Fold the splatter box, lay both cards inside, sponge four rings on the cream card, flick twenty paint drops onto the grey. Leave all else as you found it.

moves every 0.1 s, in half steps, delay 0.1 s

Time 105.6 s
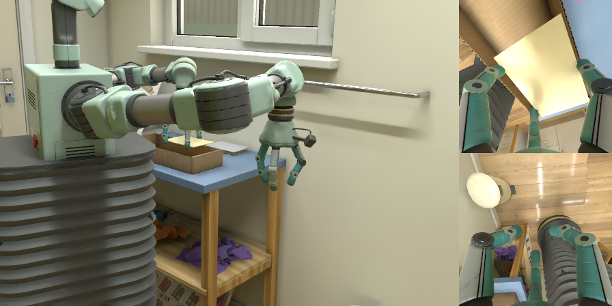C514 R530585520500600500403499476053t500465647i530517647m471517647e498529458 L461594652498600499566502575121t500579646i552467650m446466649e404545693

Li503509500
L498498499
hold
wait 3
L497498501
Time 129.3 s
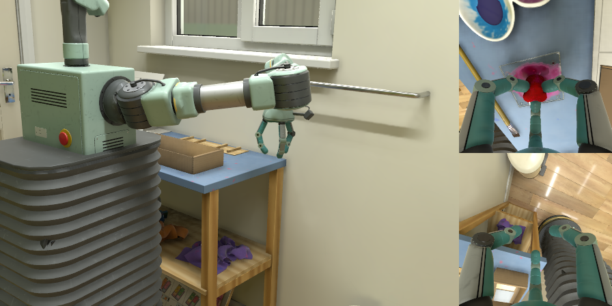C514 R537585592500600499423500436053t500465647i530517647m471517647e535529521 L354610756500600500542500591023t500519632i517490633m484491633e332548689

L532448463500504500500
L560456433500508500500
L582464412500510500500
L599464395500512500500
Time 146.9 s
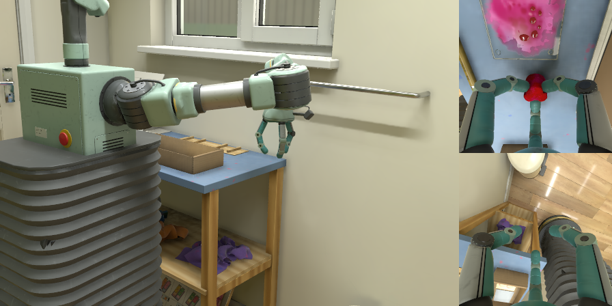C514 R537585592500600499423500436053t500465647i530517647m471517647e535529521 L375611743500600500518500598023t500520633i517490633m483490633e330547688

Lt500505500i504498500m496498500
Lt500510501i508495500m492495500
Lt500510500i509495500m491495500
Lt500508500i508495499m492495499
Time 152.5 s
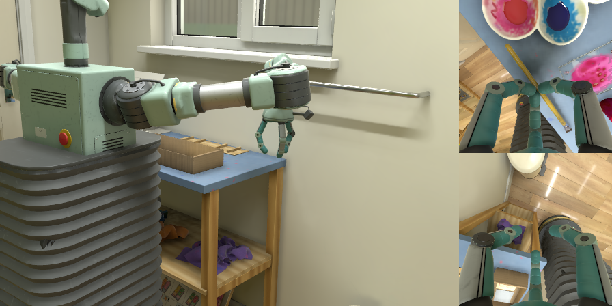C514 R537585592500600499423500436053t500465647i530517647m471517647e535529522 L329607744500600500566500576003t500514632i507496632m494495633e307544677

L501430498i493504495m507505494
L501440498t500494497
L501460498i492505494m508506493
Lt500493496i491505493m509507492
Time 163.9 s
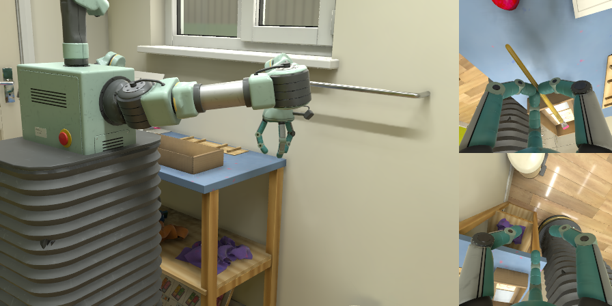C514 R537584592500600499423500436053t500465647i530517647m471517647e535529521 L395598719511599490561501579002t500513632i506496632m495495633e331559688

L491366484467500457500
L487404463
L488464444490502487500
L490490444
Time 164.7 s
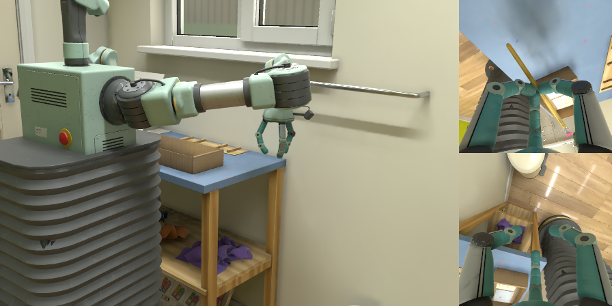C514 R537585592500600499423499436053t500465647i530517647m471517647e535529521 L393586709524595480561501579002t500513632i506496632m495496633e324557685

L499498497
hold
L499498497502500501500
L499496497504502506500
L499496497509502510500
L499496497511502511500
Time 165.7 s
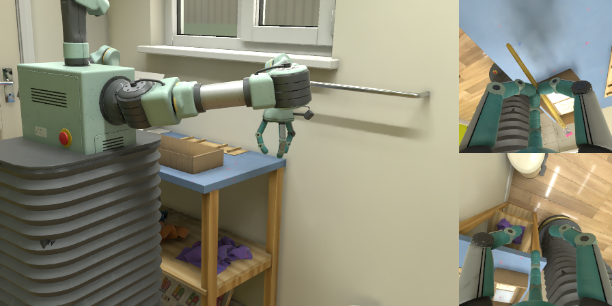C514 R537585592500600499423500436053t500465647i530517647m471517647e535529521 L393586709518597485562501578002t500513632i506496632m495496633e325555686

L503626493535500542500e531544504
L499490497499500497500e504500501
L486378509472500463500t500491494
L470378521470500460500
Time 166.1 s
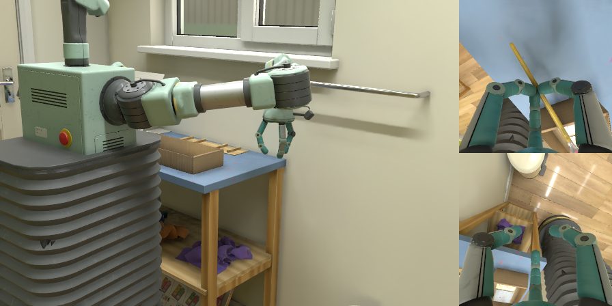C514 R537585592500600499423499436053t500465647i530517647m471517647e534529521 L393601709500600499562501579002t500513632i506496632m495496633e329560686

L452434535
L434480554
L422494568
L411498573
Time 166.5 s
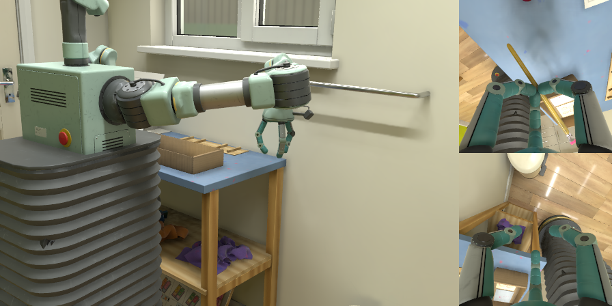C514 R536584592500600500423500436053t500465647i530517647m471517647e535529521 L387586714517598486562500578002t500513632i506496632m495496633e323554685

L418496567500500500500
L429496554
L452498535
L474498518
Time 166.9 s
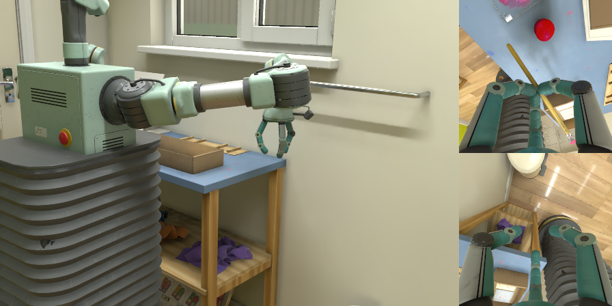C514 R537585592500600499423500436053t500465647i530517647m471517647e535529521 L374586725517597485562501578002t500513632i506496632m495496633e318550684

L491498507
hold
hold
hold
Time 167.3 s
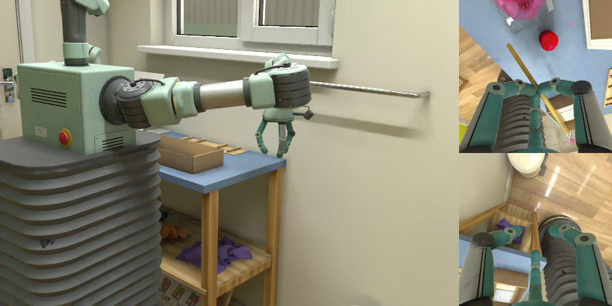C514 R537585592500600499423500436053t500465647i530517647m471517647e535529521 L371586728517598486562501578002t500513632i506496632m495496633e318549684

L476502506504500501500
L451508515508500501500
L417516530514500503500
L393520537520502504500
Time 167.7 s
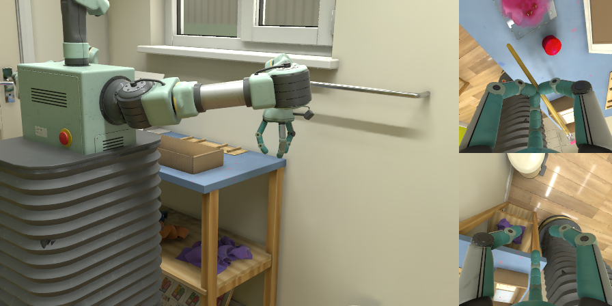C514 R537585592500600499423499436053t500465647i530517647m471517647e535529521 L366587730516598488562499578002t500513632i506496632m495496633e316549683

L377524544522502504500
L372524547524502505500
L371526548524502505500
L378530547522502504500
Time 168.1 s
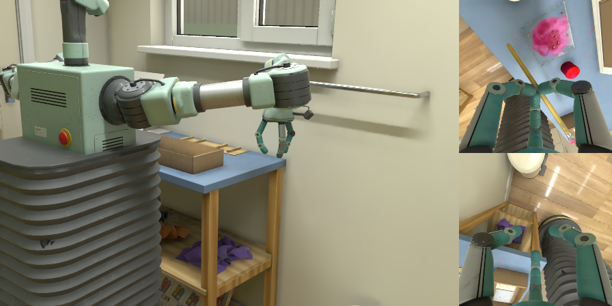C514 R536584592500600499423500436053t500465647i530517647m471517647e535529521 L346592738514599500563491577002t500513632i506496632m495496633e307549677

L400546536517502505500
L428562523514500503500
L463576511
L486578503
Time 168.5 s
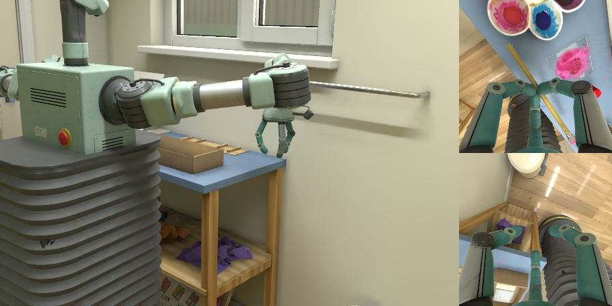C514 R536584592500600499423500436053t500465647i530517647m471517647e535529522 L331600744512599509564485575002t500513632i506496632m495496633e301550673

L499568497
L501554496
L501540496
L501532498
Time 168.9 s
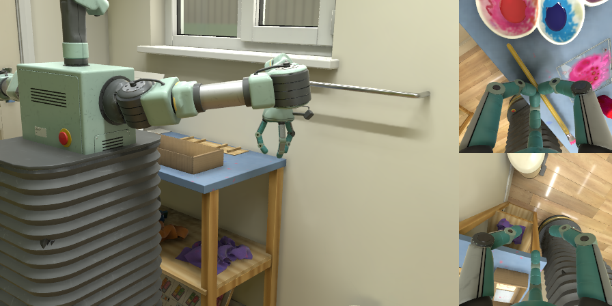C514 R537585592500600499423499436053t500465647i530517647m471517647e535529522 L330612744512599510564485576002t500513632i506496632m495496633e299553671

L501520498
L501508498
hold
hold
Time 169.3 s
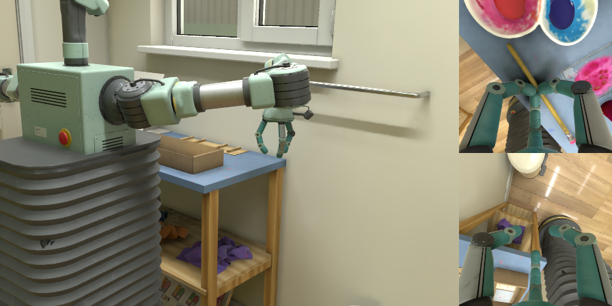C514 R537585592500600499423500436053t500465647i530517647m471517647e535529522 L330615744512599510564485576002t500513632i506496632m495496633e300555671

hold
Lt500494498i492506494m509506493
Lt500507507i506497505m494497505
L499494497t500523513i525486513m474486513
Lt500529513i529483512m467482513
Lt500524508i531482511m465480511
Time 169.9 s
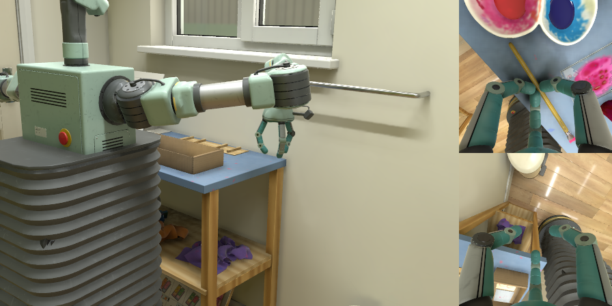C514 R537584592500600499423500436053t500465647i530517647m471517647e535529522 L330615744512599511564484575012t500520639i510494636m491495636e300554671

Li531482507m467481506
Li529483505m469482504
L498516499i527483503m473483502
L496506499t500502499i525484502m478486501
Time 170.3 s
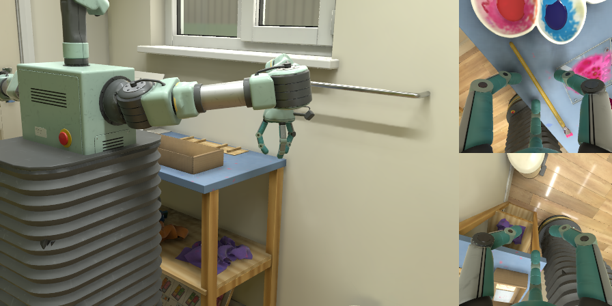C514 R537585591500600500423500436053t500465647i530517647m471517647e535529522 L330612744512599511564484575065t500543647i532482644m464480644e300554671

L496492499t500501500i522486502m483488501
L494474498m490493500
L494452498m506503501
L497424497i496501501m515509501
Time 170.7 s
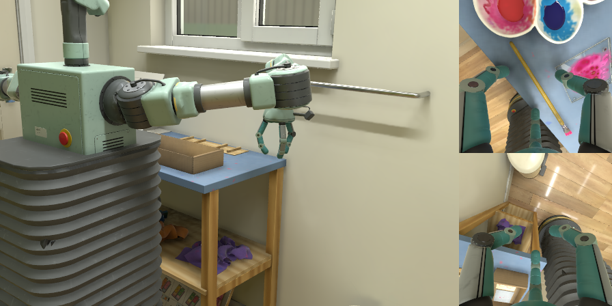C514 R537585592500600499423499436053t500465647i530517647m471517647e535529522 L330611744511599510564485576099t500545647i553470647m443467646e300553672

L501400496i485508500m516510500
L501388496i484510500m511507500
L501388498i488508499
L501404498
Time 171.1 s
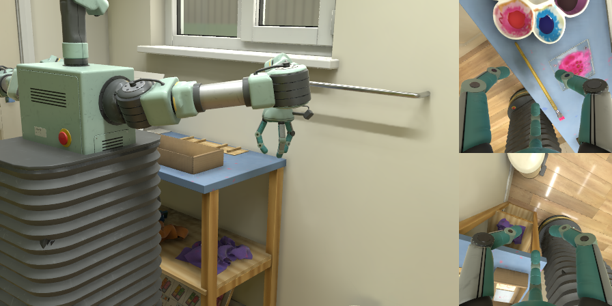C514 R536584592500600499423500436053t500465647i530517647m471517647e535529522 L330597744512599511564484575081t500545647i545473647m458476647e300549672

L501426498
L501454498
hold
L499490497
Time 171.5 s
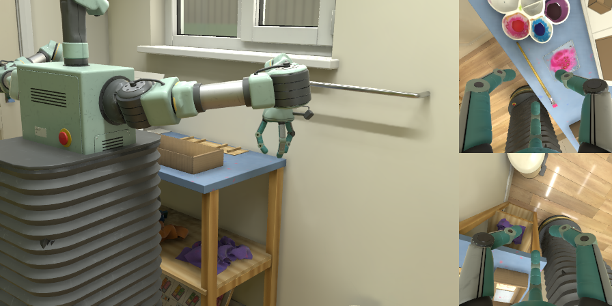C514 R537584592500600499423500436053t500465647i530517647m471517647e535529522 L330583744512599511564484575075t500545647i539478647m460477647e302545674

hold
hold
hold
hold
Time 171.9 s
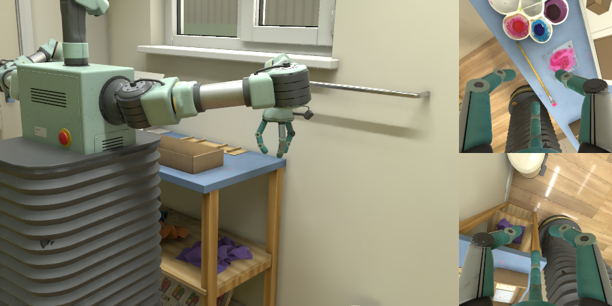C514 R537585592500600499423500436053t500465647i530517647m471517647e535529522 L330583744512599510564485576075t500545647i539478647m460477647e302545674

hold
hold
hold
hold
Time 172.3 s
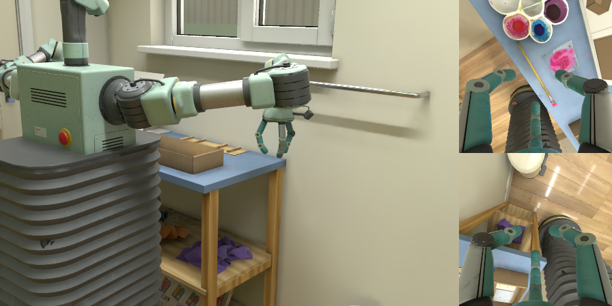C514 R537584592500600499423500436053t500465647i530517647m471517647e535529522 L330583744512599510564485576075t500545647i539478647m460477647e302545674

done
